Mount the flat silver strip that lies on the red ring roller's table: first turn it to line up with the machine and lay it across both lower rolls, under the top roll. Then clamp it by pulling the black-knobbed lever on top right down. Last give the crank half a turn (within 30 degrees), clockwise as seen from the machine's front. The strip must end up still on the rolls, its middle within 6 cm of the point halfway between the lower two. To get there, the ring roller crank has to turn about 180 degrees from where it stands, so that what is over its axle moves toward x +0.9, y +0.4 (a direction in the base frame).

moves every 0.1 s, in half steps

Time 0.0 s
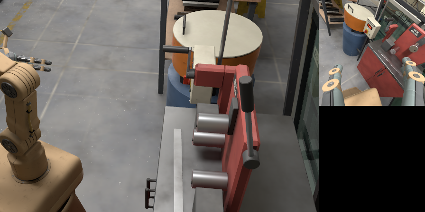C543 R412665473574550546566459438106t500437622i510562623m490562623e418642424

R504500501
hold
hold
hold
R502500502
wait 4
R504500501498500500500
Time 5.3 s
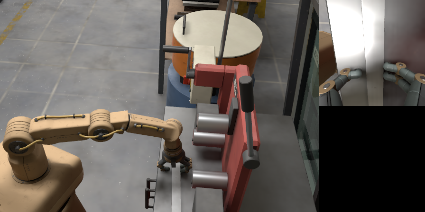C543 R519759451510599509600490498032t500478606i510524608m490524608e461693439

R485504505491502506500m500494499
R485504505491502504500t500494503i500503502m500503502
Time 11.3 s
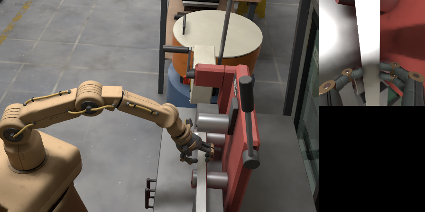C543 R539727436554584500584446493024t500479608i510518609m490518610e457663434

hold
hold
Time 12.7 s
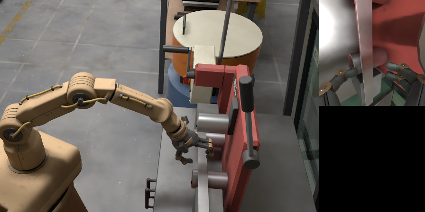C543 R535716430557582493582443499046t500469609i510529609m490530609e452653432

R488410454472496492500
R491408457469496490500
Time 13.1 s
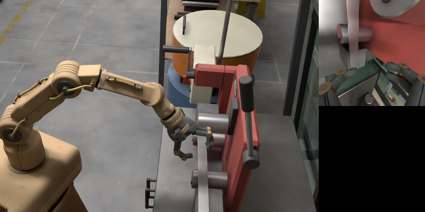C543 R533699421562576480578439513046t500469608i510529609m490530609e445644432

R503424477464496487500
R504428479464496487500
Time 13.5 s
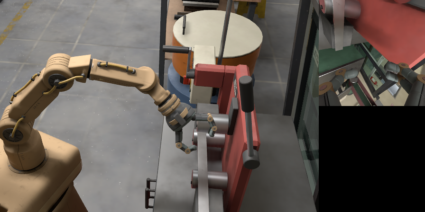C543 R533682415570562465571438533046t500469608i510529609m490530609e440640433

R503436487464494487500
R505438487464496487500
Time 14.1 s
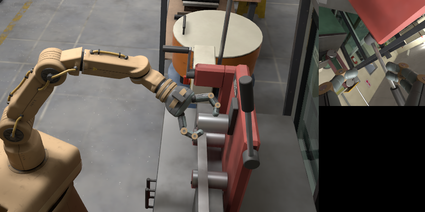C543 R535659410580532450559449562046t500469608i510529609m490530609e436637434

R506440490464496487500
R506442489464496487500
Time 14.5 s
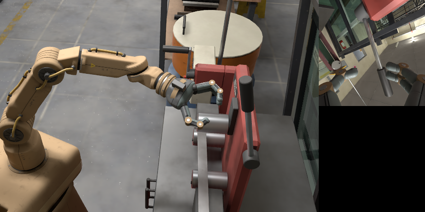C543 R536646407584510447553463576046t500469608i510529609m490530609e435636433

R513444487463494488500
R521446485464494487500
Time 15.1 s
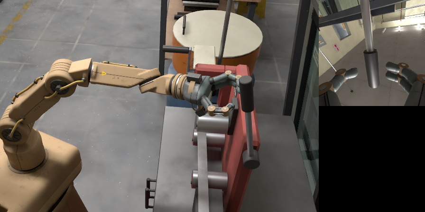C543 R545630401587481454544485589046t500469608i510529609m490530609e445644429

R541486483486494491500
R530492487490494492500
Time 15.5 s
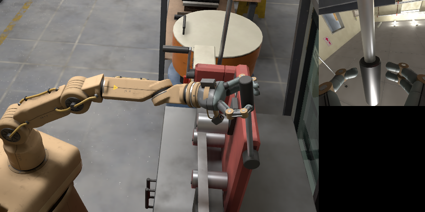C543 R554627397587470461539492592046t500469608i510529609m490530609e452653426

R506498501
hold
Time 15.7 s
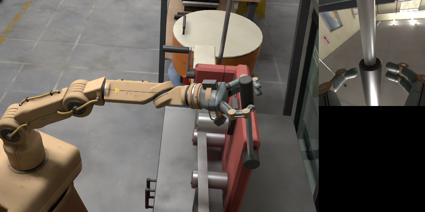C543 R554627397587469462538493592046t500469608i510529609m490530609e453655425

hold
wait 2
R501500504
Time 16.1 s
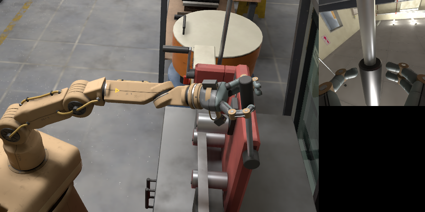C543 R554627397587469462538493592046t500469608i510529609m490530609e453655425

hold
R501500504
hold
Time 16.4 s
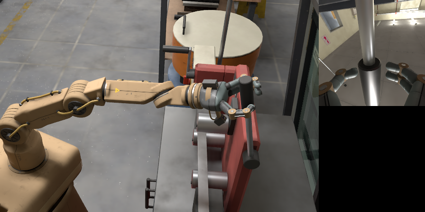C543 R554627397587469462538493592046t500469608i510529609m490530609e453655425

hold
R502498502t500504500i500497500m500497500
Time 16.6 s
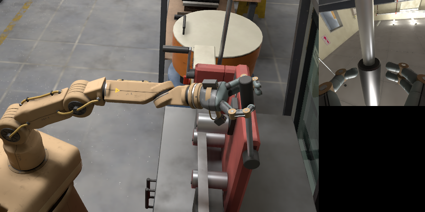C543 R555627397587469462538493592046t500469608i510529609m490530609e453655425

R504498501t500510500i500492500m500492500
Rt500513500i500488500m500488500
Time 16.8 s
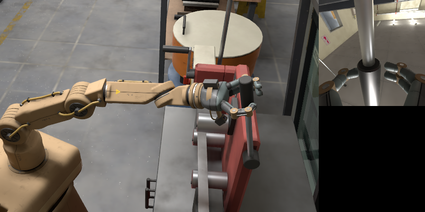C543 R555627397587469462538493592036t500475608i510525609m490526609e454656425

Ri500488500m500488500
Rt500507500i500490500m500489500
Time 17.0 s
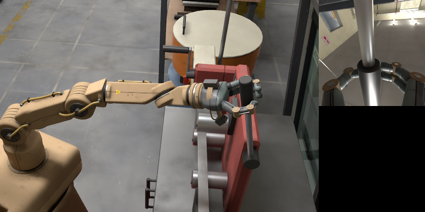C543 R555627397587469462538493592025t500481608i510519609m490520609e454657425

Rt500504500i500495500m500495500
Rt500502500i500499500
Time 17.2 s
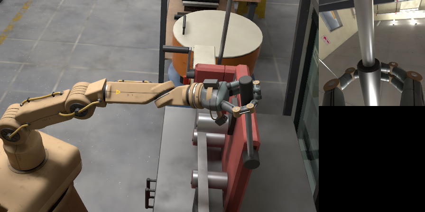C543 R555627397587469462538493592017t500484608i510515609m490515609e454657425

Rt500498498i500496498m500496498
R496500501t500498500i500498500m500498500
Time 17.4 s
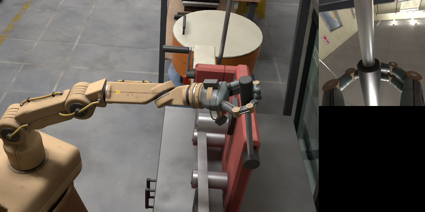C543 R555627397587469462538493592016t500483607i510513608m490513609e454657425

R490502502502502500500t500499500i500499500m500499500
R480504502506504499500t500506498i500497499m500496499
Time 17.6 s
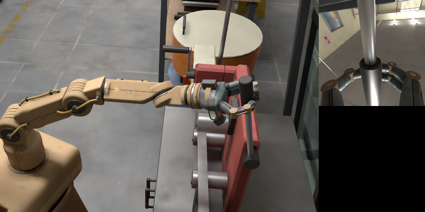C543 R554627397587469461539492592016t500483608i510513609m490513609e453654425

R468510505508506498500t500510495i500493497m500493496
R454516506511508495500t500509496m500493496
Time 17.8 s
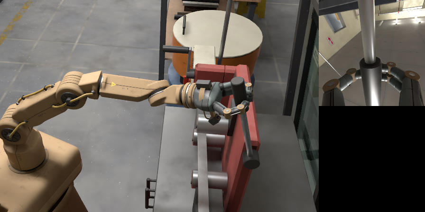C543 R550629397585470457541488590010t500487606i510511608m490511608e449649426

R444524506517510492500t500504499i500497499m500496499
R436534508520512489500t500500501i500500501m500500501
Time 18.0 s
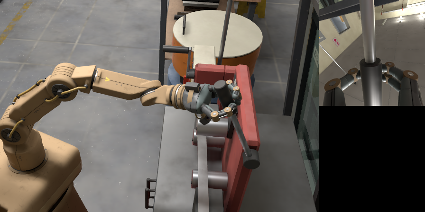C543 R545630397583470453543482588006t500489606i510509608m490508607e445644428

R432542509524512487500i500501501
R434548506527510484500t500498500i500502500m500502501
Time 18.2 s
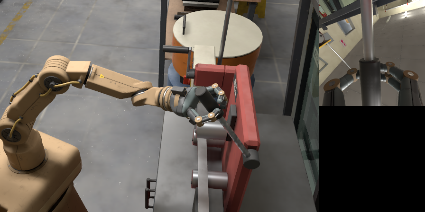C543 R535636397579470446546470584008t500487608i510510609m490509608e440640430

R442552505531510481500t500501500i500499500m500500501
R450554505530510479500t500501500i500499500
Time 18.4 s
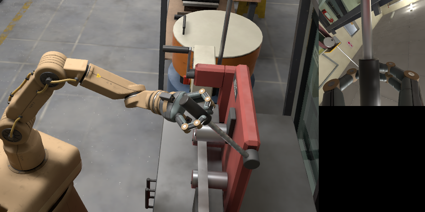C543 R529642397575471440546457578009t500487608i510511609m490509609e437638431

R456554504530508479500
R464554504528506478500
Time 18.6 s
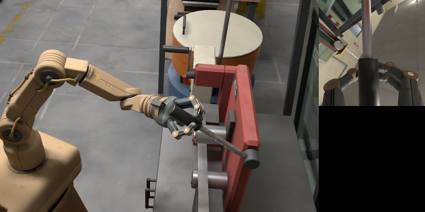C543 R525646398572471437544448573009t500487608i510510609m490509609e437638432

R470552503527506476500i500502500m500503500
R474552504527506476500
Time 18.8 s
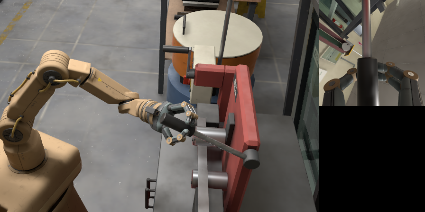C543 R520653397567472432539435565009t500487608i510511609m490510609e438638433

R478552503527506476500t500499500i500503500m500503500
R482552504525504474500
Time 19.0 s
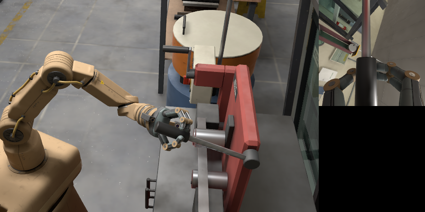C543 R517658397563472428533425558012t500486608i510512609m490512609e440640434

R486552503525504474500i500501500
R488552503525504472500m500501500
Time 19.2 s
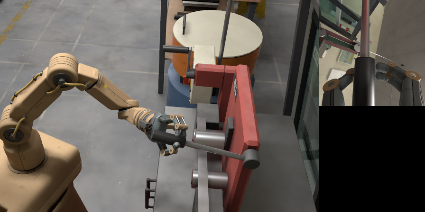C543 R515664397560473425526417550013t500485609i510513609m490512609e442642435

R492552502525504472500t500501500
R495550503523504473500
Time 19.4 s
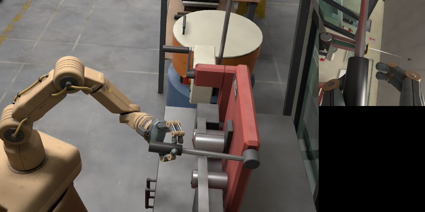C543 R514669397556473422517411543014t500485609i510513609m490513609e445645437

R497546503521502473500
R498542502519502473500t500502499
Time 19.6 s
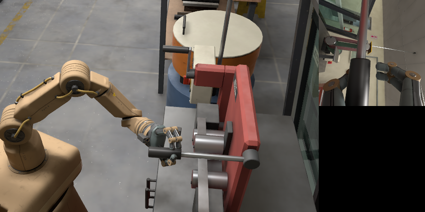C543 R514674397553473420507407536013t500485609i510513609m490513609e448649438

R498538502518504478500t500502499
R501536504516504480500
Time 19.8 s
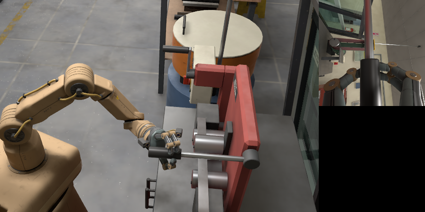C543 R513678397549473417500405531014t500486609i510516610m490513609e451652438

R503530505513502483500
R503526503510502488500t500501499i500494498
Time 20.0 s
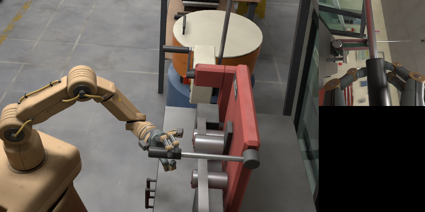C543 R513680397548474416495404527017t500487608i510521612m490514610e452654439

R504522501507502492500i500490496
R504516501t500499500i500486494m500496498
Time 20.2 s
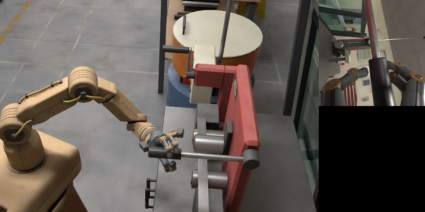C543 R513681397546474415491403524021t500487608i510526614m490518611e453655439

Ri500482492m500494497
R504512501i500479491m500492497
Ri500477489m500491496
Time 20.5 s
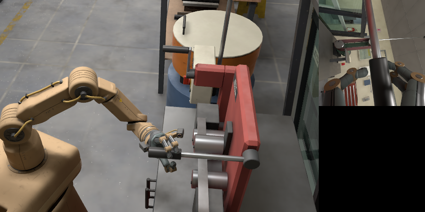C543 R513681397546475415491403524021t500486608i510526614m490518611e453655439

R505512503498500502500i500475488
Ri500474486m500490495
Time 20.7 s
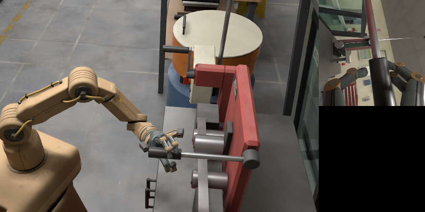C543 R513681397546475415490403524021t500486608i510525613m490517611e453655439

Ri500472485
R505512503i500471483m500490494
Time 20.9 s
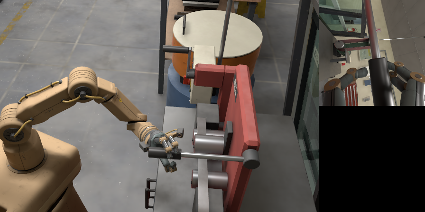C543 R513681397546475415490403523020t500486608i510524613m490516611e453655439

Ri500470482m500490494
Ri500470480
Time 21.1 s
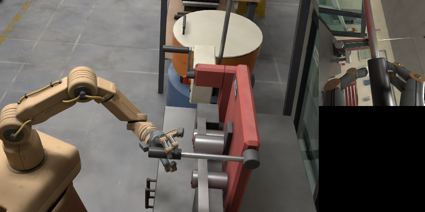C543 R513681397546475415490403523018t500486608i510523613m490514610e453655439

R505514503t500493500i500476481m500498495
R503508503493500508500t500487501i500481483m500506496
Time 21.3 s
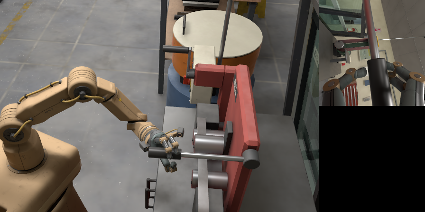C543 R513680396546475415490403523021t500483608i510522611m490514609e453655439

R503502505490500512500t500486501i500485485m500511496
R502496508490500512500i500487487m500512498
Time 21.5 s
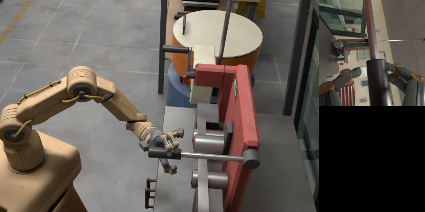C543 R513679396547475416495404526033t500474609i510521609m490520606e452654439

R502492508490500512500i500489488m500510500
R502490508490498512500i500491490m500506503
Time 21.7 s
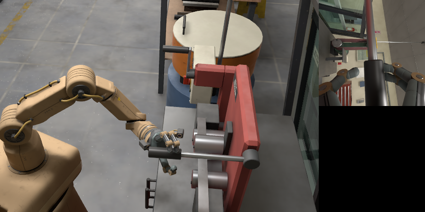C543 R514678396549475416499404528037t500471609i510518605m490526606e452653439

R497490515492498510500i500494492
R490500527497498505500i500496495
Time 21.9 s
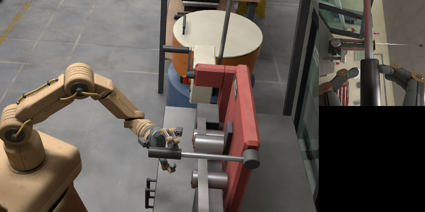C543 R513677398550474417501405530037t500470609i510516601m490528608e451652439

R483508536502496500500t500500499i500500499
R479512552507494496500i500503502
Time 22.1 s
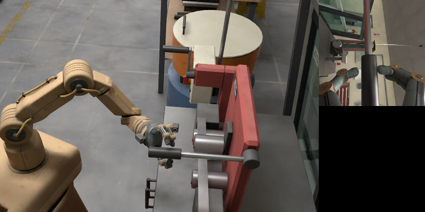C543 R511678403552476418500404528037t500471609i510515600m490528609e450651441

R475512571510492492500i500508506
R475510590512486487500i500511508
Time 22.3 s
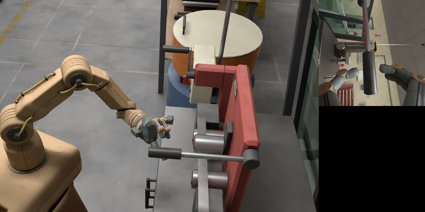C543 R509679409553477418496403525038t500471608i510518603m490528609e448650445

R477510601515482484500i500510506
R480510607517478482500
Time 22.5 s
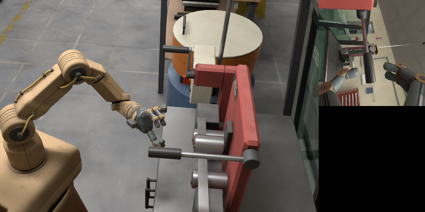C543 R505681422559478422487402517042t500471608i510526608m490528609e445650451

R484508606518476482500
R488508605520474481500
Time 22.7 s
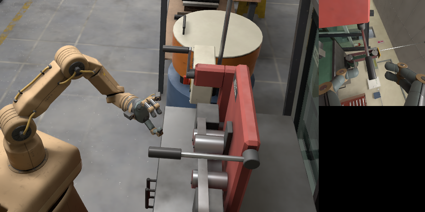C543 R504681434564479426479403509043t500470608i510528609m490528609e442650456

R492506602520474481500
R493506598518472482500
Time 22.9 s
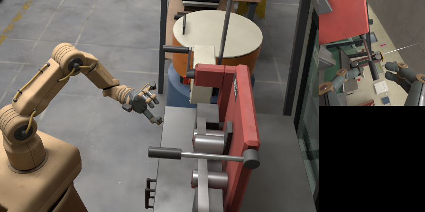C543 R502682445570480431472404499043t500470608i510528609m490528609e440651461

R493506598518472482500
R492504596521472483500
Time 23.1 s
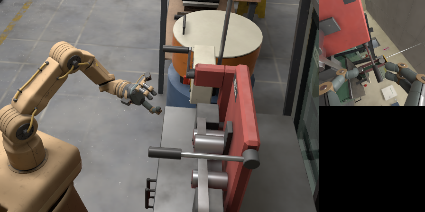C543 R501682456575480437466407489043t500470608i510528609m490528609e437652465

R492504594521472483500
R491502592521472483500
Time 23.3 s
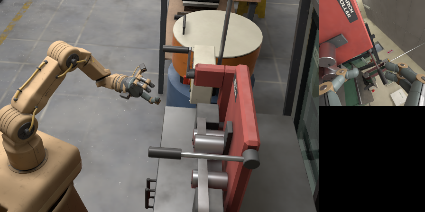C543 R500683466580479443461410478043t500470608i510528609m490528609e435654469

R491502592519470486500
R491502590519470486500
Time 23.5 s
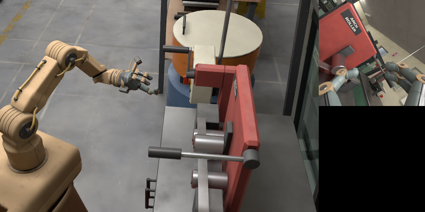C543 R499683476584479451460415467043t500470608i510528609m490528609e432656472

R491502588521470485500
R490502586521470485500
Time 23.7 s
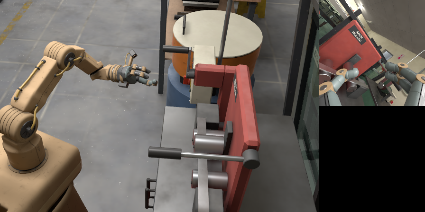C543 R498683486588477458459420456043t500470608i510528609m490528609e430658475

R492500584519470486500
R492500584519470486500
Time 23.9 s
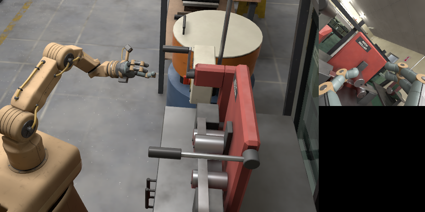C543 R497683495591475466460426446043t500470608i510528609m490528609e428661478

R491500582519470486500
R493498579519468486500
